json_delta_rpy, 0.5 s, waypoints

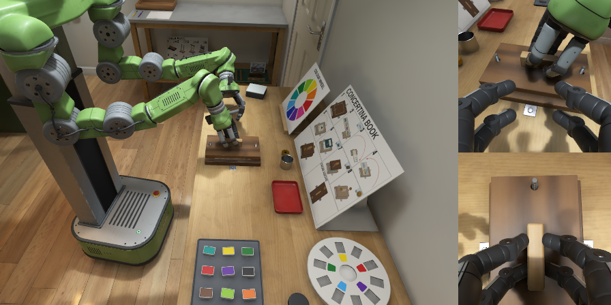R 597 -24 862, 37 6 -93, 16 -99 0, 11, tips 18 -12 146, 18 15 145, -18 15 146, -18 -12 145. L 573 80 897, 26 -77 -58, -95 -32 0, 42, tips 18 29 147, 18 -29 146, -18 -29 146, -18 29 147. Base. Camera 706 -813 1539, -11 73 -68, 98 17 3

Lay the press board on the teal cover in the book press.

{"right": {"position": {"x": 0.2, "y": -0.2, "z": -0.9}, "grip": 0.15, "thumb": {"thumb_x": 0.0, "thumb_y": -4.6, "thumb_z": 0.5}, "index": {"index_x": 0.0, "index_y": 4.3, "index_z": 0.6}, "middle": {"middle_x": 0.0, "middle_y": 4.0, "middle_z": 0.4}, "ring": {"ring_x": 0.0, "ring_y": -4.4, "ring_z": 0.7}}, "left": {"position": {"x": -0.1, "y": 0.2, "z": 0.1}, "thumb": {"thumb_x": 0.0, "thumb_y": -0.2, "thumb_z": -0.2}, "index": {"index_x": 0.0, "index_y": -0.4, "index_z": 0.1}, "middle": {"middle_x": 0.0, "middle_y": -0.4, "middle_z": 0.1}, "ring": {"ring_x": 0.0, "ring_y": 0.4, "ring_z": 0.1}}}
